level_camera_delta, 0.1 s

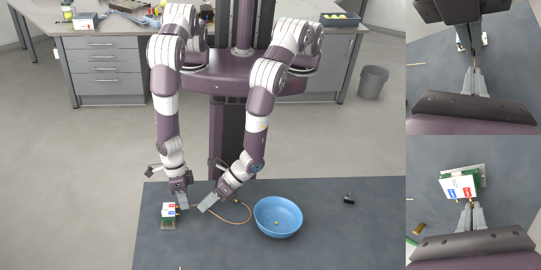R -54 831 753, 19 96 -19, -4 20 98, 7. L 4 840 750, -69 69 -24, 13 44 89, 2. Base. Camera 873, 0 59 81, 100 -1 0

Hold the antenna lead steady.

R496500499500500500498 L497500500500500500502 B500500500
